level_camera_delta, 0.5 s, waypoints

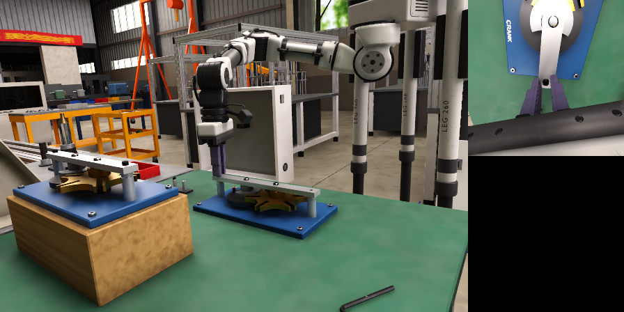R -51 208 794, -1 100 0, -34 -1 -94, 16. Base. Camera 1091, -2 22 98, 100 7 0

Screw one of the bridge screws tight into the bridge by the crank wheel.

R501500500502363500500 B500500500
